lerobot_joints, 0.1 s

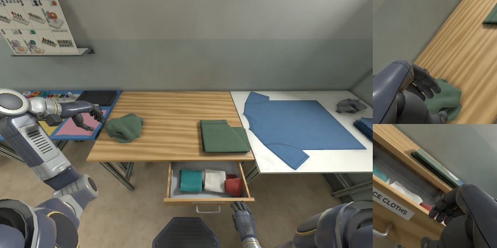R joints 65 -43 16 88 90 -73 -130, 214 -226 110, 51 0 -86, 86 0 51, 32, tips 15 21 124, 21 68 125, 4 69 125, -12 71 122, -27 90 109. L joints 44 45 -5 101 47 -115 -33, 460 366 464, 8 -4 -100, -90 42 -9, 30, tips 14 -25 124, 21 -69 125, 4 -69 125, -13 -70 122, -28 -72 109. Torso joints 668. Base. Head 0 49. Camera 110 2 866, 66 0 -75, 0 -100 0
{"right_j1.pos": 65.3, "right_j2.pos": -42.8, "right_j3.pos": 15.9, "right_j4.pos": 87.7, "right_j5.pos": 89.7, "right_j6.pos": -73.0, "right_j7.pos": -130.2, "right_grip.pos": 33, "right_thumb_x.pos": 15.1, "right_thumb_y.pos": 21.3, "right_thumb_z.pos": 124.3, "right_index_x.pos": 20.8, "right_index_y.pos": 67.7, "right_index_z.pos": 125.0, "right_middle_x.pos": 3.8, "right_middle_y.pos": 69.1, "right_middle_z.pos": 125.1, "right_ring_x.pos": -12.3, "right_ring_y.pos": 70.6, "right_ring_z.pos": 121.7, "right_little_x.pos": -27.5, "right_little_y.pos": 90.1, "right_little_z.pos": 108.9, "left_j1.pos": 44.2, "left_j2.pos": 44.8, "left_j3.pos": -5.1, "left_j4.pos": 101.3, "left_j5.pos": 46.6, "left_j6.pos": -115.1, "left_j7.pos": -32.6, "left_grip.pos": 31, "left_thumb_x.pos": 14.5, "left_thumb_y.pos": -24.5, "left_thumb_z.pos": 123.9, "left_index_x.pos": 21.1, "left_index_y.pos": -69.2, "left_index_z.pos": 125.3, "left_middle_x.pos": 3.6, "left_middle_y.pos": -68.9, "left_middle_z.pos": 124.9, "left_ring_x.pos": -12.7, "left_ring_y.pos": -70.0, "left_ring_z.pos": 121.7, "left_little_x.pos": -27.9, "left_little_y.pos": -72.0, "left_little_z.pos": 109.4, "t1.pos": 667.8, "forward.pos": 0.0, "left.pos": 0.0, "turn_left.pos": 0.0, "pan.pos": 0.1, "tilt.pos": 48.8}

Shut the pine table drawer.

{"right_j1.pos": 64.8, "right_j2.pos": -38.6, "right_j3.pos": 16.7, "right_j4.pos": 78.2, "right_j5.pos": 92.5, "right_j6.pos": -75.4, "right_j7.pos": -136.3, "right_grip.pos": 26, "right_thumb_x.pos": 15.1, "right_thumb_y.pos": 25.2, "right_thumb_z.pos": 124.3, "right_index_x.pos": 20.8, "right_index_y.pos": 63.7, "right_index_z.pos": 125.0, "right_middle_x.pos": 3.8, "right_middle_y.pos": 64.0, "right_middle_z.pos": 125.1, "right_ring_x.pos": -12.3, "right_ring_y.pos": 65.6, "right_ring_z.pos": 121.7, "right_little_x.pos": -27.5, "right_little_y.pos": 90.2, "right_little_z.pos": 109.0, "left_j1.pos": 44.2, "left_j2.pos": 44.8, "left_j3.pos": -5.1, "left_j4.pos": 101.4, "left_j5.pos": 46.6, "left_j6.pos": -115.1, "left_j7.pos": -32.5, "left_grip.pos": 31, "left_thumb_x.pos": 14.6, "left_thumb_y.pos": -24.3, "left_thumb_z.pos": 123.9, "left_index_x.pos": 21.1, "left_index_y.pos": -69.3, "left_index_z.pos": 125.3, "left_middle_x.pos": 3.7, "left_middle_y.pos": -69.0, "left_middle_z.pos": 124.8, "left_ring_x.pos": -12.6, "left_ring_y.pos": -70.1, "left_ring_z.pos": 121.7, "left_little_x.pos": -27.9, "left_little_y.pos": -72.2, "left_little_z.pos": 109.4, "t1.pos": 667.7, "forward.pos": 0.0, "left.pos": 0.1, "turn_left.pos": 0.0, "pan.pos": 0.0, "tilt.pos": 48.8}
